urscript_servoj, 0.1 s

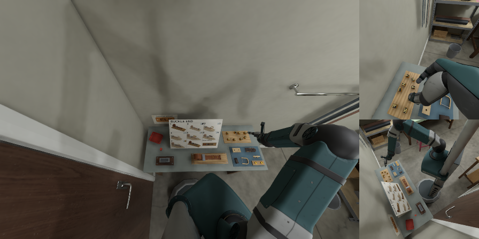R joints -17 56 104 -12 72, 610 211 260, 8 63 -78, 73 -57 -38, 18, tips 15 24 125, 15 69 125, 6 44 74. Torso joints 915. Base. Head 55 60. Camera -22 228 1070, 29 41 -87, 82 -57 0
servoj([-0.3041, 0.9778, 1.8076, -0.2038, 1.2544])
rq_move(208)
set_thumb([0.015, 0.024, 0.125])
set_index([0.015, 0.069, 0.125])
set_middle([0.006, 0.044, 0.074])
set_torso([0.915])
set_base([0.000, 0.000, 0.0000])
set_head([0.9610, 1.0474])

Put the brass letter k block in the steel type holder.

servoj([-0.3041, 0.9748, 1.8103, -0.2049, 1.2546])
set_index([0.014, 0.070, 0.126])
set_torso([0.891])
set_base([0.000, 0.000, -0.0001])
set_head([0.9591, 1.0472])
